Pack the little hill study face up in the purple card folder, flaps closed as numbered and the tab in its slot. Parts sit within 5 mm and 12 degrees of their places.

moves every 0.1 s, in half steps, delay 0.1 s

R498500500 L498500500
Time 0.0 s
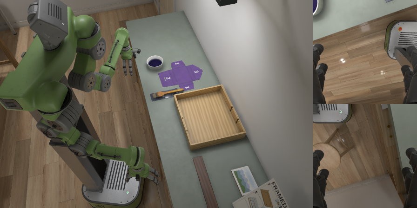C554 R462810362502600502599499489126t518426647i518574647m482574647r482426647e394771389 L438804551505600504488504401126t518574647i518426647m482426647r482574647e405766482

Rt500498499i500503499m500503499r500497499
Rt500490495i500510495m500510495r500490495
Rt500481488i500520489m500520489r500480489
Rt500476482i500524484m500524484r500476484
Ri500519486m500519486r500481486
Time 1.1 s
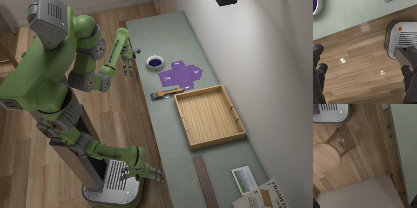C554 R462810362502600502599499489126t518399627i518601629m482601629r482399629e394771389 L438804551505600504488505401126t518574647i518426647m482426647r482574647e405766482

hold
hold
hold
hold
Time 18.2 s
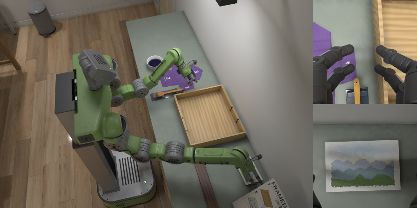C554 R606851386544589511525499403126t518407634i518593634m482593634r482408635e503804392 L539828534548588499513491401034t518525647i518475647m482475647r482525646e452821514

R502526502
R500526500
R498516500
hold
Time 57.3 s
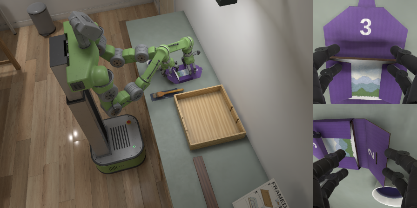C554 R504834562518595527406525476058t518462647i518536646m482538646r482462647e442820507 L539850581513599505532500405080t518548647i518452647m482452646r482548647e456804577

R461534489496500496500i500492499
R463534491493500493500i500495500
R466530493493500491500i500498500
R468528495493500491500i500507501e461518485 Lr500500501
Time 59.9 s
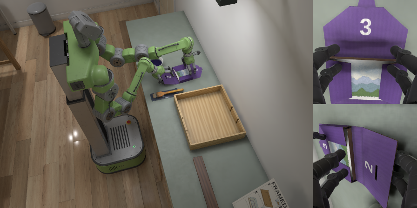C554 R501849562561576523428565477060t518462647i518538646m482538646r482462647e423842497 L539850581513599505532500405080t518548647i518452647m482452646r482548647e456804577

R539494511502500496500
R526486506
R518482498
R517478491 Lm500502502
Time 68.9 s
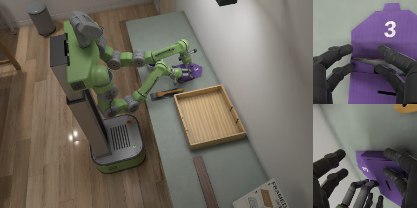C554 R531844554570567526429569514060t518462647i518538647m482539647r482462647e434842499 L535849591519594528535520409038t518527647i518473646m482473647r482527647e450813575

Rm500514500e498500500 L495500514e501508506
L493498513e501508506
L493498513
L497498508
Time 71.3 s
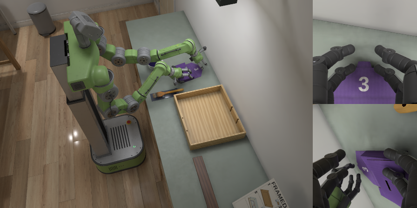C554 R531844554570567526429569514060t518462647i518538647m482539647r482462647e434842499 L564850591547587517536499407028t518522647i518477646m482478647r482523646e459811578

L504518502t500499500m500501500r500498500
L502516500t500497500i500502500m500503500r500498500
L498508498t500492500i500507500m500508500r500493500
Ri500500501m500511500 L496502498t500495500i500511500m500507500r500489500
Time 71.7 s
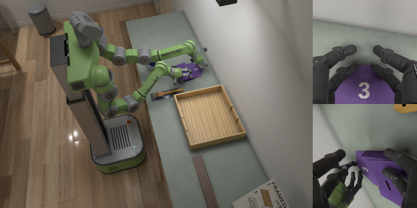C554 R531844554570567526429569514060t518462647i518538647m482538647r482462647e434842499 L565853591547586517535499407021t518518647i518480646m482481647r482520646e459811578

L494502500t500495500i500505500
Lt500496500i500505500m500505500r500495500
L496502500t500498499i500502499m500503499r500497499
L494504498t500496498i500507497m500508496r500492496
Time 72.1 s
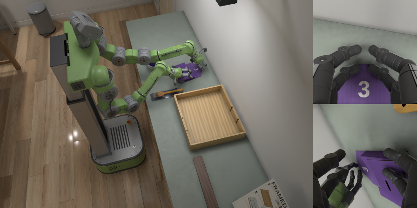C554 R531844554570567526429569514060t518462647i518538647m482538646r482462647e434842499 L564853591547586517535499407007t518512646i518488646m482485647r482514647e458812578

Ri500500499 Lt500494497i500511495m500513494r500487494
Lt500494497i500510496m500514494r500487494
Lr500487494
Lt500500499i500501500m500510496r500491496
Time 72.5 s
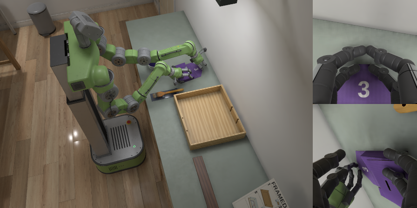C554 R531844554570567526429569514060t518462647i518538646m482538646r482462647e434842499 L564853591548586518535499407000t518509644i518495643m482484647r482514647e458812578

Ri500501500m500511501 Lt500503501i500496502m500506498r500495498
hold
Lt500501501i500498501m500507498r500494498
Lt500496499i500505498m500512495r500489495
Lt500495498i500507496m500515494r500487494
hold
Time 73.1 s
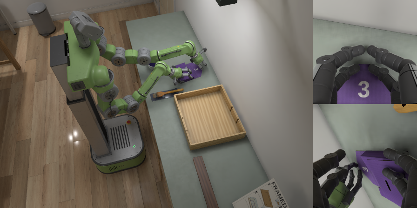C554 R531844554570567526429569514060t518462647i518538646m482538647r482462647e434842499 L564853591548586518535499407000t518509644i518494644m482484647r482514647e458812578

Ri500501500 L494498500500500500500i500503498m500514495r500488495
L492486497502500494500t500503501i500496502m500506498r500495498
L490472495503500490500
Re504510502 L488466495503500486500e490506497
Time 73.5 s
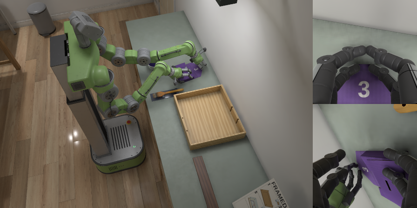C554 R531844554569567526429568514060t518462647i518538646m482538647r482462647e434842499 L564851591550585519536500407000t518509644i518493644m482484647r482514647e456814578

L486466495505500486500t500497499i500504498m500512495r500490495
Ri500502500 L484468495505500486500t500495498i500508496m500515494r500487494
L483470493505500486500t500495498i500507497
Rm500510501 L481470492505500486500t500498499i500504499m500513495r500487495
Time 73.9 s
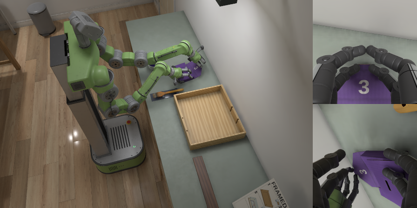C554 R531844554569567526429569514060t518462647i518538646m482538647r482462647e434843499 L561843590559578522536500407000t518508644i518495643m482485647r482515647e451818576

L479472490505500486500t500503501i500496502m500505498r500495498
L477472490505500486500
L477474490505500486500t500502501m500506498
L475476490505500486500t500497499i500503498m500511496r500490496
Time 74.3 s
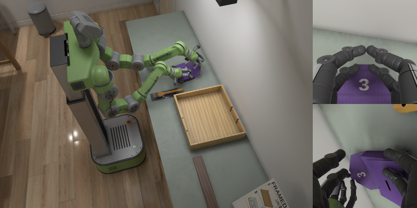C554 R531844554569567526429569514060t518462647i518538646m482538647r482462647e434843499 L558838589566571525536500407002t518510645i518492645m482485647r482515647e444824575

L481484492503500490500t500494498i500507496m500514494r500486494
Ri500501501 L498504500498500502500t500495498i500507497
L518522505495500512500m500514495r500486495
L525530508495500518500t500502501i500497502m500507498r500494498
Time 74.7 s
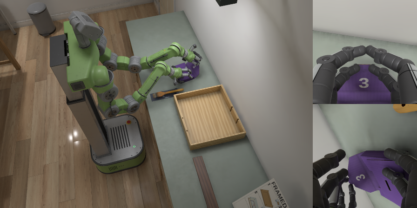C554 R531844554570567526429569514061t518462647i518539647m482538647r482462647e434843499 L556836588568568526536500407000t518508644i518495643m482485647r482514647e444824574

L519528508495502516500t500503501m500506498r500495498
Ri500500499 L510514505495502510500t500507502i500491502m500501499r500500499
Lt500514502i500485502m500493500r500508500
Ri500500499 L498500500t500516501i500482502m500489500r500512500
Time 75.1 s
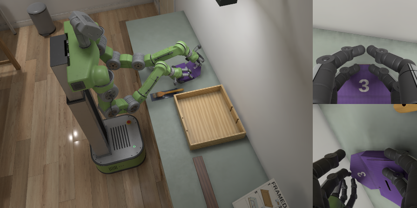C554 R531844554569567526429568514061t518462647i518538647m482538647r482462647e434843499 L560841590562575523535500406008t518513646i518489645m482484647r482515647e448820576

Lm500489500r500512500
Lr500507500
Lm500497500
Rm500511500
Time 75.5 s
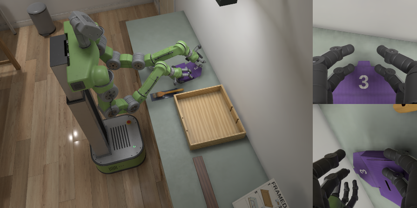C554 R531844554570567526429569514060t518462647i518538646m482538647r482462647e434843499 L560841589562575523535500406037t518527646i518474647m482473647r482527647e448820576

Ri500500501 L500500500
L506508502500500504500
L512516505498500506500
L514520505498500506500
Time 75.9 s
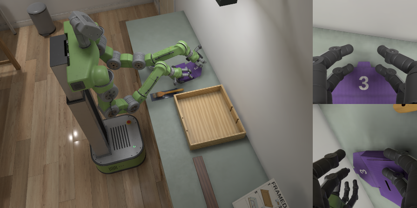C554 R531844554570567526429569514060t518462647i518538647m482538647r482462647e434843499 L561843590561576522535500406037t518527646i518474647m482473647r482527647e450819576

L514520505498500506500
L514520505497500508500
L510516503498500506500
Ri500500499 L506510500
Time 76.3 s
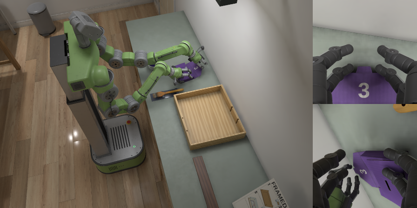C554 R531844554569567526429569514060t518462647i518538647m482538647r482462647e434843499 L564848591557580521535500406037t518527646i518474647m482473647r482527647e453816577

L500504500
L498498500500500500500
hold
L500500500
L500508502500498500500
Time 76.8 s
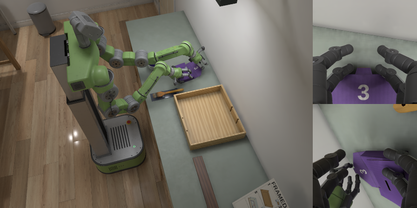C554 R531844554570567526429569514060t518462647i518538646m482538647r482462647e434843499 L564848591556580521535500406037t518527646i518474647m482473647r482527647e454816577

L502518504
L502522504
Ri500501501 L500520504500498502500
L492512499497498510500
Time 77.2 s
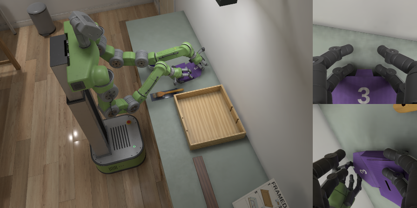C554 R531844554570567526429569514060t518462647i518538646m482538647r482462647e434843499 L565852592556580522536500407037t518527646i518474647m482473647r482527647e454816577

L484498495495500516500
L482478495495500518500
L481462492495500516500
Rm500511500 L477456490495500512500
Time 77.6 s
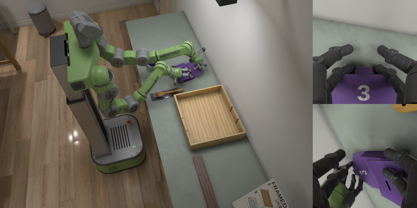C554 R531844554569567526429569514060t518462647i518538647m482538647r482462647e434843499 L562850591547586519537500407037t518527646i518474647m482472647r482527647e457810578

L471460490497500508500m500502500
L469460489498500506500
L467462487498500506500
Ri500500499 L459462485497500510500
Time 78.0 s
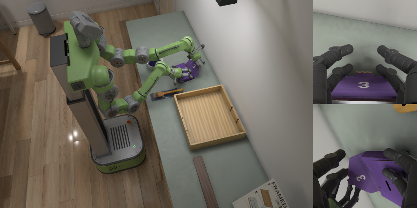C554 R531844554569567526429569514060t518462647i518538647m482538646r482462647e434843499 L556842589543589517537500407037t518527646i518474647m482473647r482527647e455807577

Rm500511501 L451470482495500514500
L445478481495500518500m500501499
L446488479495500518500
Ri500501500 L448496480495500518500
